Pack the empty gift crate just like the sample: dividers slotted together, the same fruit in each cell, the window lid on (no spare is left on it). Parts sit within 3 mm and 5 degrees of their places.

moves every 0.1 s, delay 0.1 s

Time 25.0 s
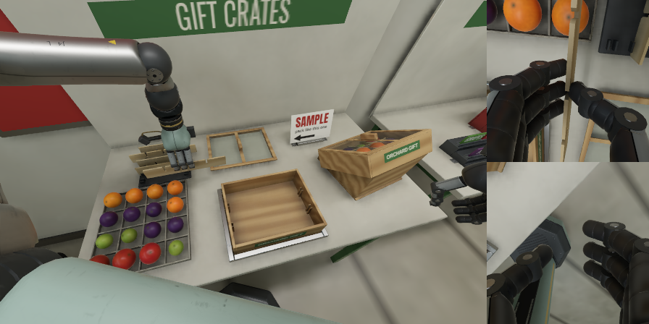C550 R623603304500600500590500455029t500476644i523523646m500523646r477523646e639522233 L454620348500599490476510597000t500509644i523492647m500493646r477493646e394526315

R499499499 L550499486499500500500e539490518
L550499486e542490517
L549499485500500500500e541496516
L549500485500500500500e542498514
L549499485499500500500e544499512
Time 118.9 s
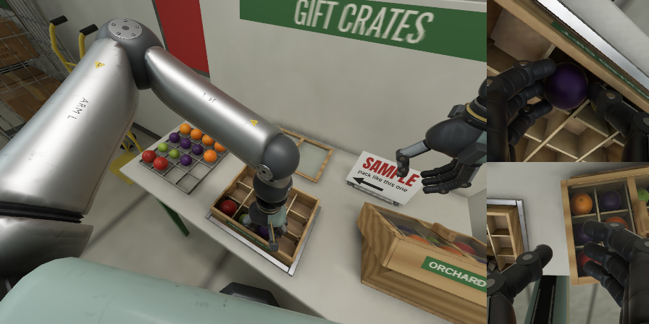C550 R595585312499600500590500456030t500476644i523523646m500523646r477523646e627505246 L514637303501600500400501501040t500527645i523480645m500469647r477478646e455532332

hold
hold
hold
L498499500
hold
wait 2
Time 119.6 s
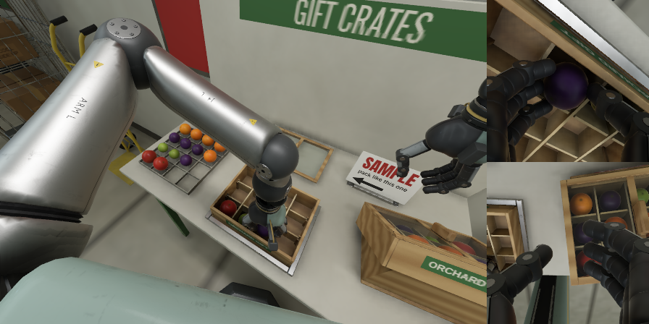C550 R595585312499600500590500456030t500476644i523523646m500523646r477523646e627505246 L514637303501600500400501501040t500527645i523480645m500469647r477478646e455532332

L499503498t500496499m500507499r500501500
L498505498t500501500m500501500r500501500
Li500499500m500499500r500499500
L499498499500500500500
L499494499t500501500i500498500m500499500r500498500
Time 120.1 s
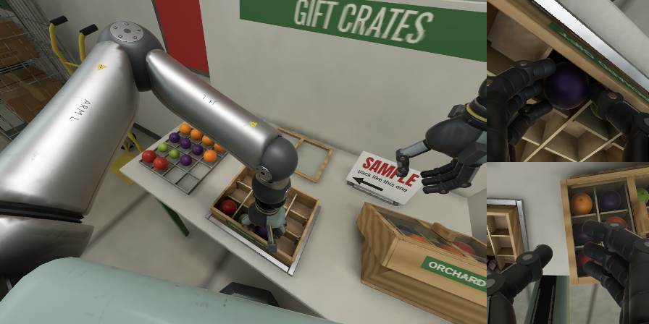C550 R595585312499600500590500456030t500476644i523523646m500523646r477523646e627505246 L514638303501600499400501501043t500529645i523479645m500468647r477478646e455533333

L499490499t500502500i500495500m500498500r500495500
L500483499t500506500i500490501m500495499r500491500
L500477502t500509500i500487501m500492499r500488500
L491478515t500510500i500486501m500491499r500488500
L481484530m500494500e469488498
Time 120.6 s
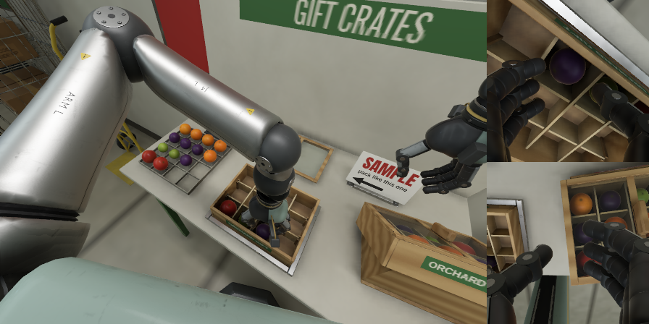C550 R595585312499600500590501456030t500476644i523523646m500523646r477523646e627505246 L514630304501600500400501501054t500535645i523468646m500462647r477468646e453529332

L473491540m500498500e462492498
L469497544500501501500m500501500
L469499546m500502500
L469499546500501500500
L469500545500501500500
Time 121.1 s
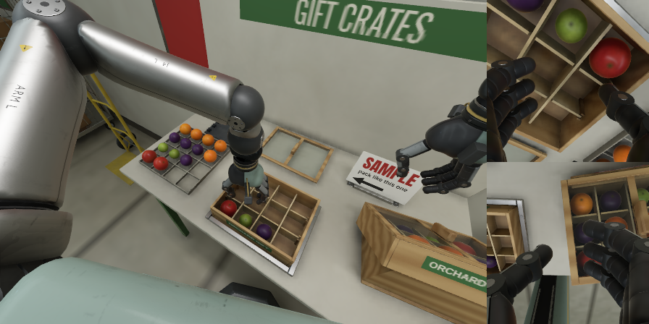C550 R595585312499600500590500456030t500476644i523523646m500523646r477523646e628505246 L499627327500600499400500502063t500540645i523461646m500460646r477462646e434525331

L469500545501501501500r500499501e477499495
L469499545501501501500
L470499545
L470499545
L469500544501501500500
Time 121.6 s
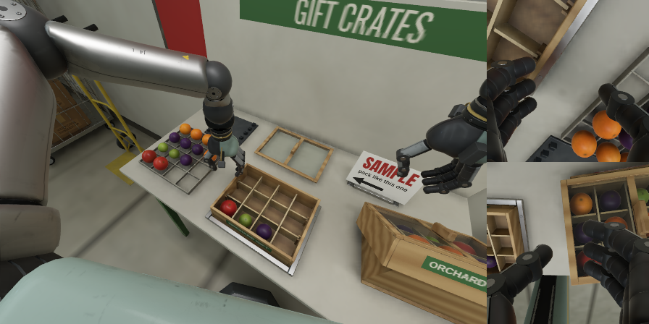C550 R595584312499600500590500456030t500476644i523523646m500523646r477523646e628505246 L482627352500600499400500503062t500540645i523461646m500460647r477460647e420526328

L469500544
L470500544500501501500e503500501
L472504541500501501500
L477510536
L485516522
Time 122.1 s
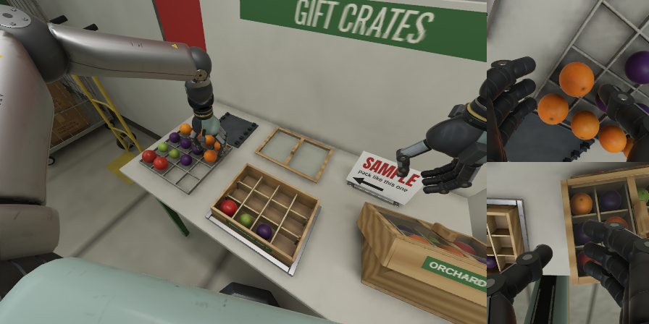C550 R595584312500600500590500456030t500476644i523523646m500523646r477523646e628505246 L466629376500600498400500505062t500540645i523461646m500460647r477461647e418528328

L493518509
L498511501
L499503499
hold
hold
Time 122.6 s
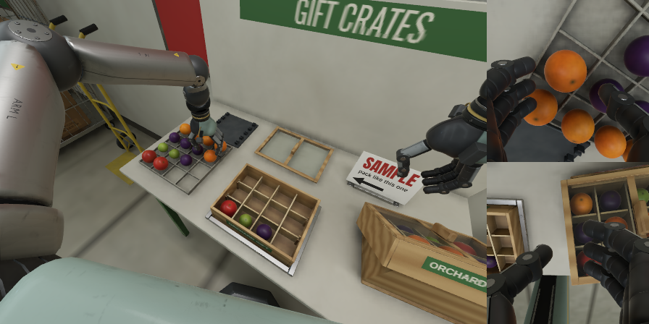C550 R595584312499600500590500456030t500476644i523523646m500523646r477523646e628505246 L463634381499600499400499505062t500540645i523461646m500460647r477461647e419532330

hold
hold
L500499498
L501499498
hold
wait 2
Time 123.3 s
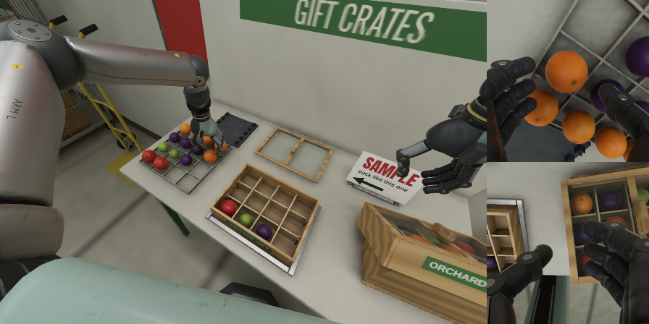C550 R595585312499600500590500456030t500476644i523523646m500523646r477523646e628505246 L464634380499600499400499505062t500540645i523461646m500460647r477461647e419532330

L499512499501501500500t500496500i500503500m500503500r500504500
L499524499t500493500i500507500m500507500r500507500e500521505
L499522499t500490500i500510500m500510500r500510500
L499513499t500497500i500502500m500503500r500502500
L499505499t500496500i500501500m500502500r500502500
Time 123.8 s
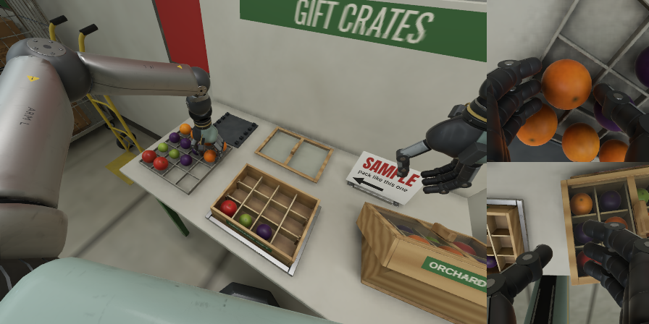C550 R595585312500600500590500456030t500476644i523523646m500523646r477523646e628505246 L464643380499600500400499506049t500534645i523468647m500467647r477468647e419538331

Lt500493499i500502500m500503500r500502499
Lt500490498i500505499m500506499r500505499
hold
L500498499t500490498i500505499m500510498r500505499
L500495499m500511498r500504499
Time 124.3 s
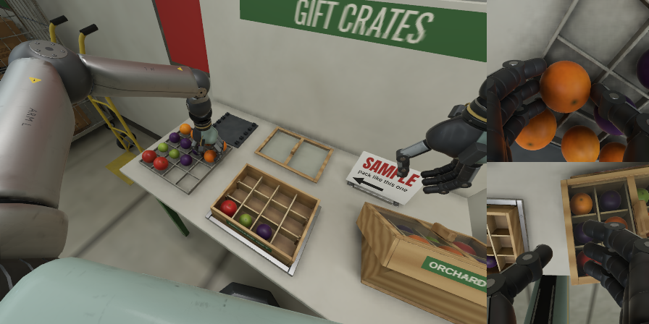C550 R595585312499600500590500456030t500476644i523523646m500523646r477523646e628505246 L464644380499600500400499506047t500530644i523472646m500465647r477471646e419539331

L500487499i500503500m500512498r500504499
L499478499t500491498i500503500m500513498r500504500
L500466498
L503458495
L513461485500498500500e503475494
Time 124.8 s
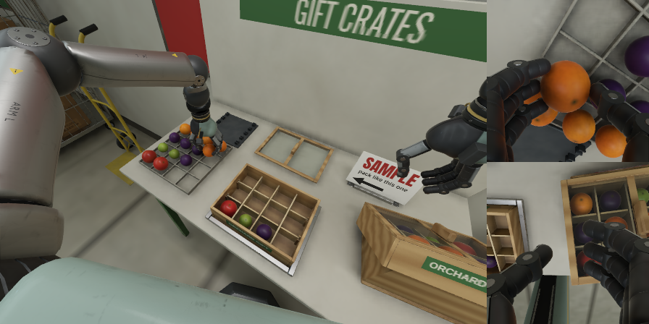C550 R595585312499600500590500456030t500476644i523523646m500523646r477523646e628505246 L464632380499600500400499506046t500530644i523475646m500466647r477474646e418534329

L523471473500497500500e505479495
L530484466500496500500e506489498
L533495463499496499500
L534499462499496499500
L535499461499496499500
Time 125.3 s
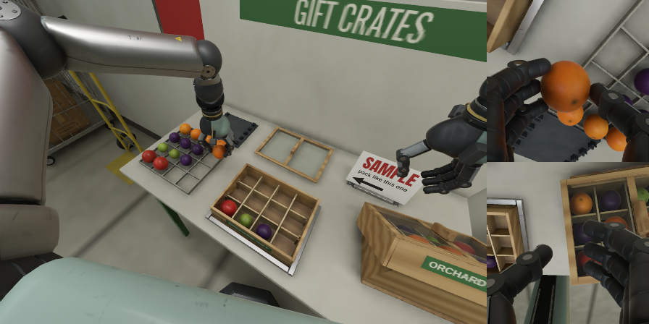C550 R595585312499600500590500456030t500476644i523523646m500523646r477523646e628505246 L479622365500600500400500500046t500530644i523475646m500466647r477474646e419526328

L534499461500496499500
L534499461500496499500e520498504
L535499461499495499500
L534499462499495499500
L534499462500496499500e528499504
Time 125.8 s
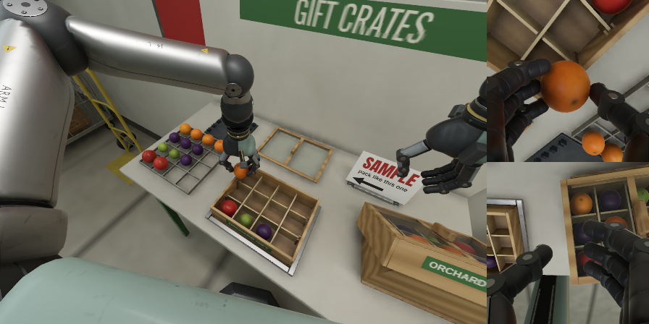C550 R595585312499600500590500456030t500476644i523523646m500523646r477523646e628505246 L498622344501600500400501491046t500530644i523475646m500466647r477474646e428525330

L534499461500496499500e533494501
L534499461500496499500e534495500
L533501461499496499500
L529507466499496499500
L524515473500497499500
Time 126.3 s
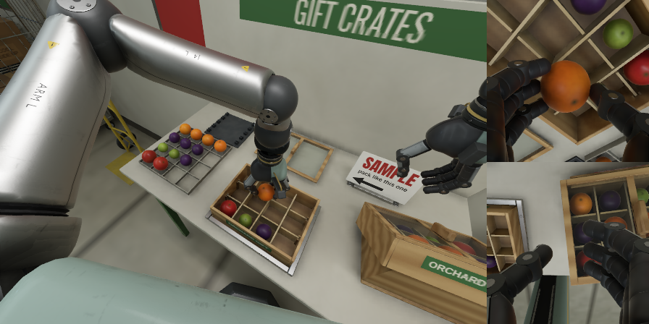C550 R595585312499600500590500456030t500476644i523523646m500523646r477523646e627505246 L517623323502600500401502483046t500530644i523475646m500466647r477474646e445524331

L515523483
L506527491
L500525497
L499519499
L499510499
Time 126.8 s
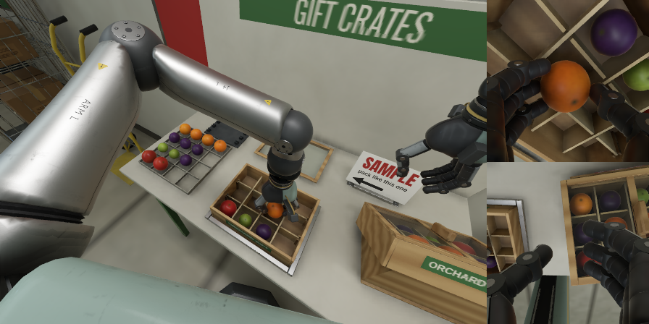C550 R595585312499600500590500456030t500476644i523523646m500523646r477523646e627505246 L523635317502600500402502481046t500530644i523475646m500466647r477474646e456533332

L499503499
hold
hold
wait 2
L498499499
L498499499500499500500
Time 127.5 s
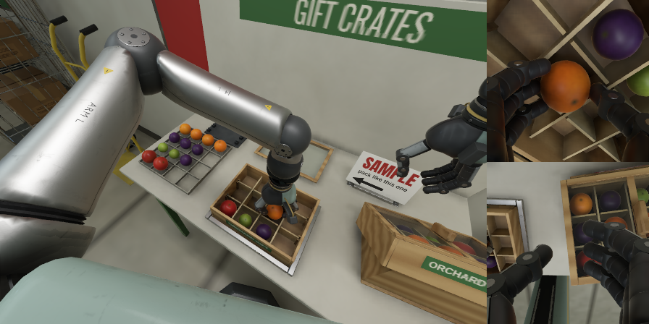C550 R595585312499600500590500456030t500476644i523523646m500523646r477523646e627505246 L523637317503600500402503482046t500530644i523475646m500466647r477474646e457535333

hold
hold
L499501499t500493499m500509499e500498500
L499503498t500498500i500501500m500503500r500501500
Lt500501500i500499500m500499500r500499500
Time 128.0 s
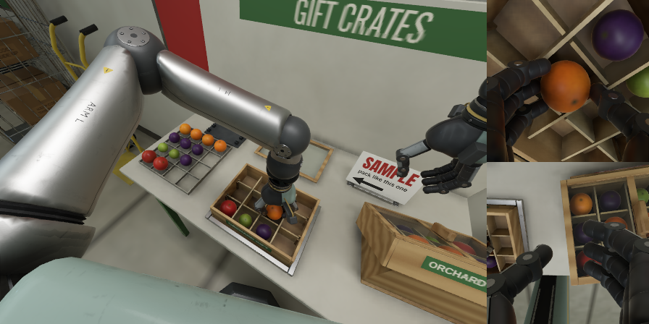C550 R595585312499600500590500456030t500476644i523523646m500523646r477523646e627505246 L523638317502600500402502481046t500530645i523475646m500466647r477474646e456535333

L499499499
L498494499i500498500m500499500r500498500
L498490499t500501500i500498500m500499500
L500483499t500503500i500494500m500497500r500494500
L500478502500501500500t500507500i500490500m500494499r500491500
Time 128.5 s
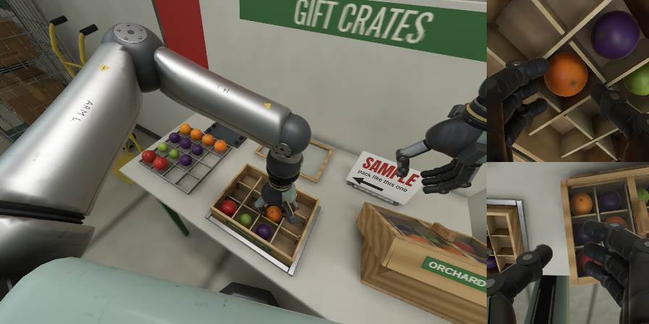C550 R595585312499600500590500456030t500476644i523523646m500523646r477523646e627505246 L523635317503600500402503481049t500531645i523473646m500464647r477472646e456534332

L493478513500505500500t500509500i500489500m500493499r500490500
L485482525500510500500m500496499
L477490536500513500500m500499500e475489499
L473497540500515500500m500501500
L472499541500516500500i500499500m500502500
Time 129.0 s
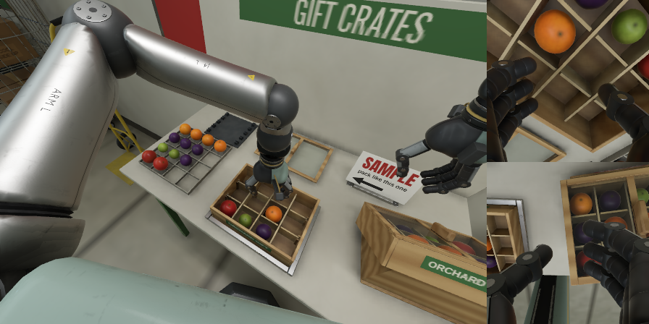C550 R595585312499600500590501456030t500476644i523523646m500523646r477523646e627505246 L516627329503600499400503497064t500540645i523462646m500458646r477462646e448527332

L472500541500516501500i500499500m500502500
L473499541501515501500i500499500
L472499541501515501500i500499500
L472499541501516500500i500499501e490496498
L472500541501516500500e493496498
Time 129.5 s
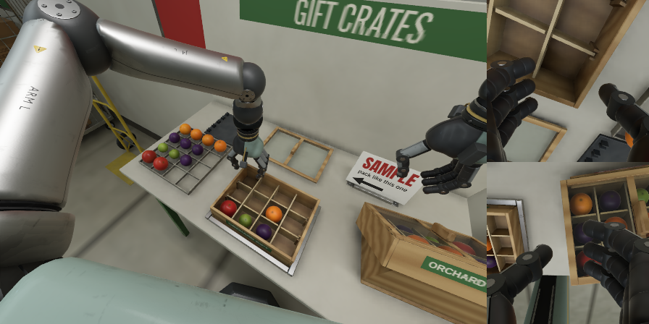C550 R595585312499600500590501456030t500476644i523523646m500523646r477523646e627505246 L501627352501600499403502526063t500540645i523461646m500460646r477462646e436526331

L472499540501516501500e497498499
L472499541500516501500
L473499541501516500500
L472500541501516500500e502509503
L472500540501515501500e505512504
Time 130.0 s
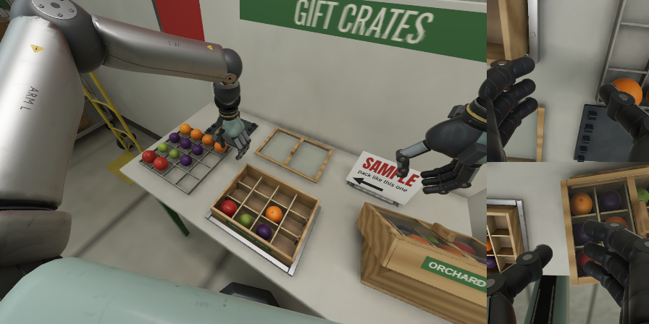C550 R595585312499600500590500456030t500476644i523523646m500523646r477523646e628505246 L486627375501600499416501554063t500540645i523460647m500460646r477462646e434525330

L472501540501515501500e509516506
L475505537501515500500e511519507
L479512530501513500500e512522507
L487516518501508500500e511520506
L494517507
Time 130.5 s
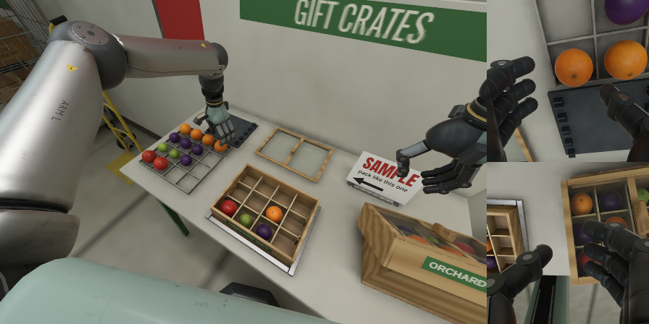C550 R595585312499600500590500456030t500476644i523523646m500523646r477523646e628505246 L474631395500600499433501574063t500540645i523460647m500460646r477462646e437533333

L498510501
hold
hold
hold
hold
L499500499
